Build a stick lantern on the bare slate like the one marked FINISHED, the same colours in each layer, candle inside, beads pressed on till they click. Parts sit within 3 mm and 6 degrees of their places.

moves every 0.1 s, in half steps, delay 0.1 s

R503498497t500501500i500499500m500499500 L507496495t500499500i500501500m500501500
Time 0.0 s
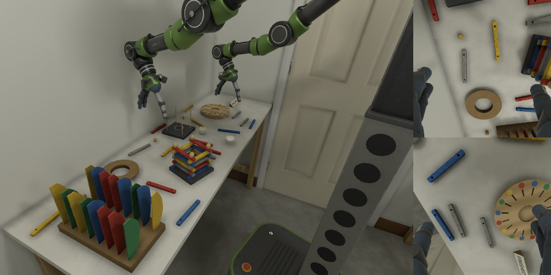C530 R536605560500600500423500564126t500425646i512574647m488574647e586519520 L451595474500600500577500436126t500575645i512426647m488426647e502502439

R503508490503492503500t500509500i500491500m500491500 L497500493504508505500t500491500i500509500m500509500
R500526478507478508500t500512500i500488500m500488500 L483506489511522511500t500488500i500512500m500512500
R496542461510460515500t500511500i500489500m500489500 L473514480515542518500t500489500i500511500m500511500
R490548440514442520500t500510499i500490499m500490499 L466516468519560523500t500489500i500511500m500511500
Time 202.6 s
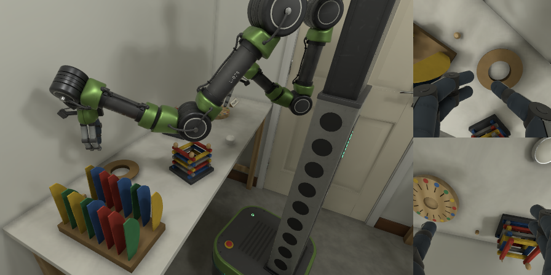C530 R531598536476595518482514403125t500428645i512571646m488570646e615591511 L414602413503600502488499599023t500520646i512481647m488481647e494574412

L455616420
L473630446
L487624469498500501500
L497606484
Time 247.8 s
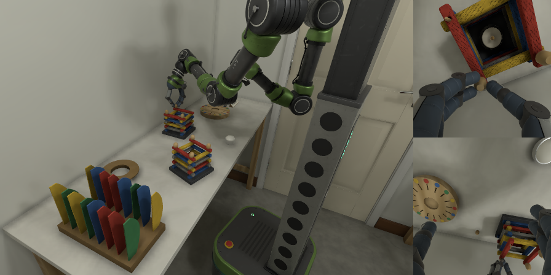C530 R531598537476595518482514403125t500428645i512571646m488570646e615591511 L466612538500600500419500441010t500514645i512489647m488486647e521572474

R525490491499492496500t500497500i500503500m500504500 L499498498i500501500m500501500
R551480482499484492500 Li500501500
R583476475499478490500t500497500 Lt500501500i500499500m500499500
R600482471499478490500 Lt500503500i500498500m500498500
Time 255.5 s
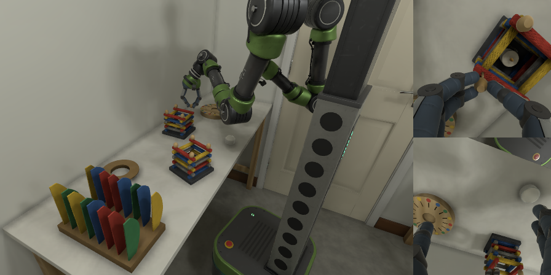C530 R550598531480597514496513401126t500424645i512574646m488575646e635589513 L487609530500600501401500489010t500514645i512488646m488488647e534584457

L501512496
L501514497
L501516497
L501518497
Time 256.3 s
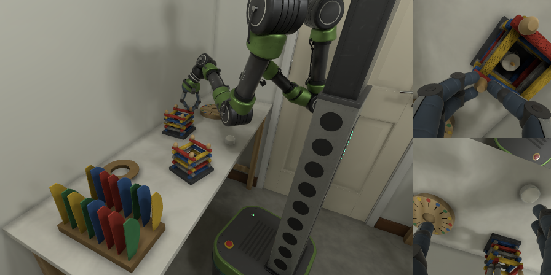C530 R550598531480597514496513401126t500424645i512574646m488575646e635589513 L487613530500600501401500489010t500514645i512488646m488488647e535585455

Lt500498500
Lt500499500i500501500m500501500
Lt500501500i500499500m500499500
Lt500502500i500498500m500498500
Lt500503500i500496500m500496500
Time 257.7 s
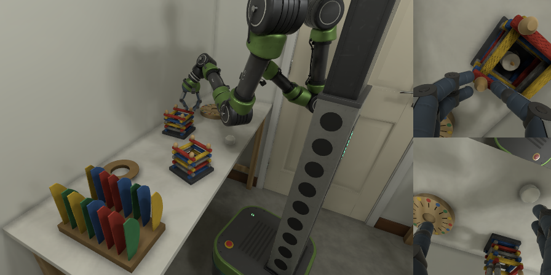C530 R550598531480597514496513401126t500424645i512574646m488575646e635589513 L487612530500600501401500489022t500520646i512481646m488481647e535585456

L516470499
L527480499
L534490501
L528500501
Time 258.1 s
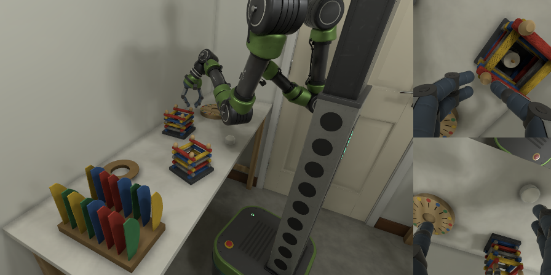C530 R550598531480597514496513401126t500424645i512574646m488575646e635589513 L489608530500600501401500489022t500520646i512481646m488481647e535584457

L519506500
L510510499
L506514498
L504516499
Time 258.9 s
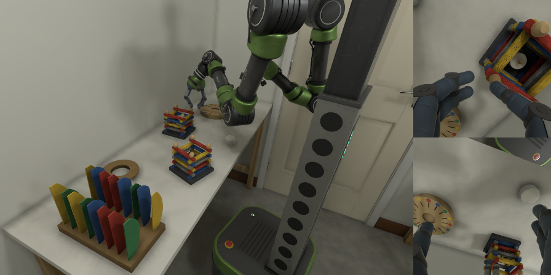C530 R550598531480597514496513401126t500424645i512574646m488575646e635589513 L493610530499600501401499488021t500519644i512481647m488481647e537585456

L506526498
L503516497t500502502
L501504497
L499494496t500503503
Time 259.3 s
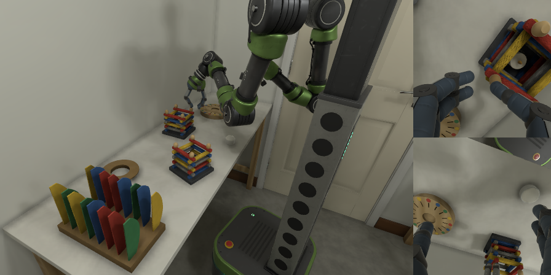C530 R550598531480597514496513401126t500424645i512574646m488575646e635589513 L493610530498600501401498488021t500519644i512481646m488481647e537585456

L494486496
L477488493
L459492493
L462506494t500499499
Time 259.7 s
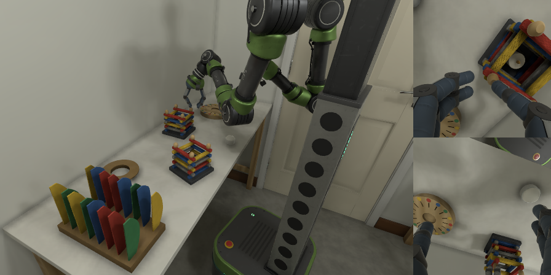C530 R550599531480597514496513401126t500424645i512574646m488575646e635589513 L491609530500600501401500489023t500522647i512481647m488481647e536585456

L477522495500500500500
L490530497
L499530498
L501520497
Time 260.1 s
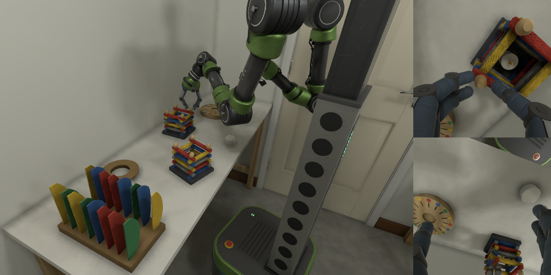C530 R550598531480597514496513401126t500424645i512574646m488575646e635589513 L487612530500600500401500489022t500520646i512481646m488481647e535585456

L501512497
hold
Lt500496500i500504500m500505500
Lt500495500i500505500
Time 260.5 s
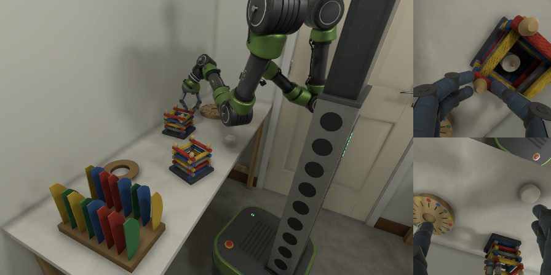C530 R550598531480597514496513401126t500424645i512574646m488575646e635589513 L487614529500600500401500489022t500520646i512481646m488481647e535585455

Lt500495500m500506500
Lt500495500i500505500m500506500
Lt500495500i500505500m500501500
Lt500499500i500505500
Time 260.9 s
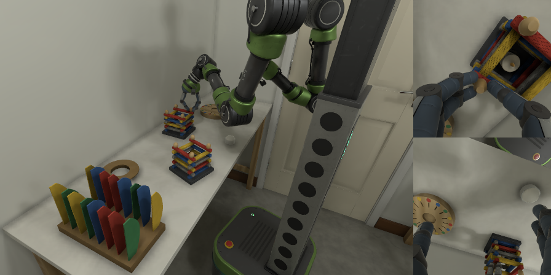C530 R550598531480597514496513401126t500424645i512574646m488575646e635589513 L487614530500600500401500489011t500515646i512487647m488487647e535585455

Li500505500
Lt500497499i500500499m500504499
L502498499i500499499
L502496499t500497499
L502492499m500503499
L501490497i500501500
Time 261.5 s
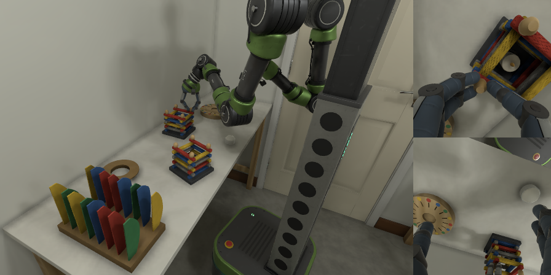C530 R550598531480597514496513401126t500424645i512574646m488575646e635589513 L487614530500600500401500489009t500514646i512488646m488487647e535585455

L501488497
hold
hold
hold
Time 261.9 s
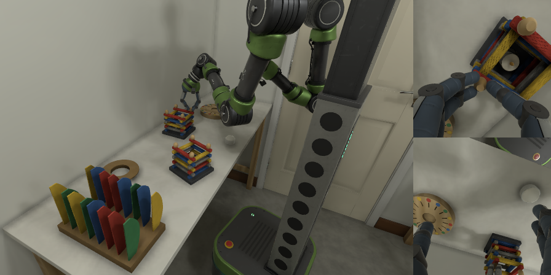C530 R550598531480597514496513401126t500424645i512574646m488575646e635589513 L487613530500600501401500489009t500514646i512488647m488487647e535585455

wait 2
Lt500499500m500501500
Lt500501500i500499500m500500501
Lt500502500i500498500m500498500
Lt500503500i500497500m500497500
Lt500504500i500496500m500496499
Lt500504500i500495500m500496499
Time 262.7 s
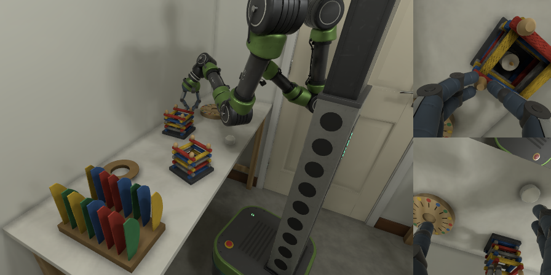C530 R550598531480597514496513401126t500424645i512574646m488575646e635589513 L487612530500600501401500489013t500516646i512487647m488484648e535585456

hold
L500498500m500499500
L501486497
L501464497
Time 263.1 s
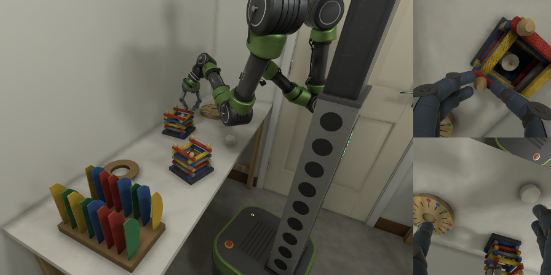C530 R550598531480597514496513401126t500424645i512574646m488575646e635589513 L487612530500600500401500489020t500519646i512482647m488482647e535585456

L508440480t500508500i500492500m500492500
L518426454t500515500i500485500m500485500
L531428419501500502500
L545442387501502504500
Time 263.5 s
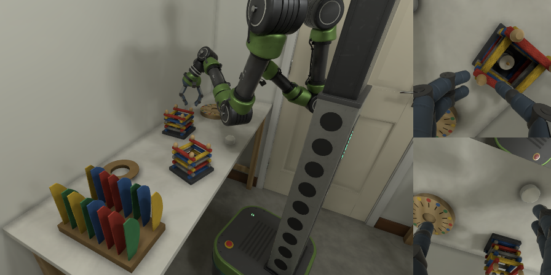C530 R550599531480597514496513401126t500424645i512574646m488575646e635589513 L488604526500600501401500489039t500529646i512473647m488472647e535585456

L554458363
L558470351501502504500
L555476349501502504500
L549478356501502504500
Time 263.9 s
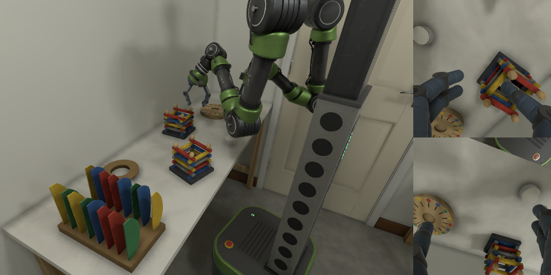C530 R550598531480597514496513401126t500424645i512574646m488575646e635589513 L496597505497600502401498490050t500534646i512467647m488467647e540589442

L541480374501502502500
L531482396
L523488426
L515492457
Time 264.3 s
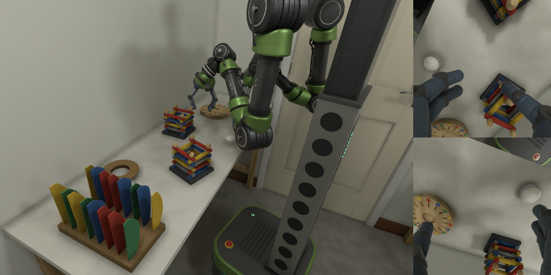C530 R550598531480597514496513401126t500424645i512574646m488575646e635589513 L502594486496600503401496491050t500534646i512467647m488467647e547591424

hold
hold
hold
hold
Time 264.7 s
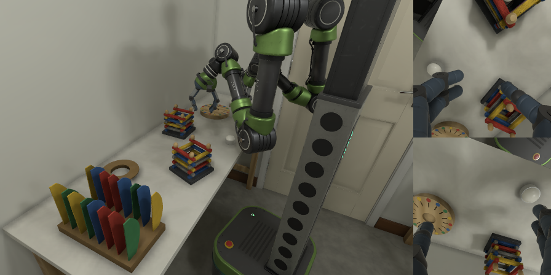C530 R550598531480597514496513401126t500424645i512574646m488575646e635589513 L503593482496600503400497491050t500534646i512467647m488467647e549591420

hold
hold
hold
hold
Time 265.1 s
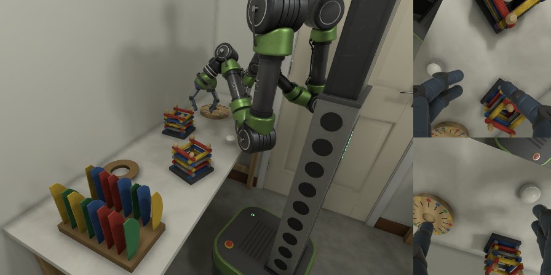C530 R550598531480597514496513401126t500424645i512574646m488575646e635589513 L503593482496600503400497491050t500534646i512467647m488467647e549591420

hold
hold
hold
hold
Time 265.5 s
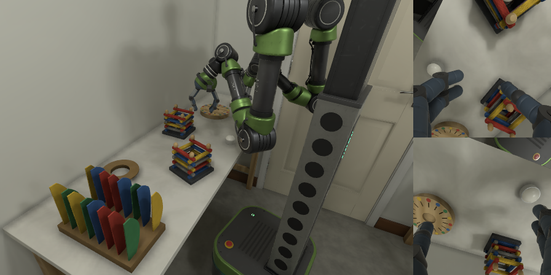C530 R550598531480597514496513401126t500424645i512574646m488575646e635589513 L503593482496600503400497491050t500534646i512467647m488467647e549591420

done
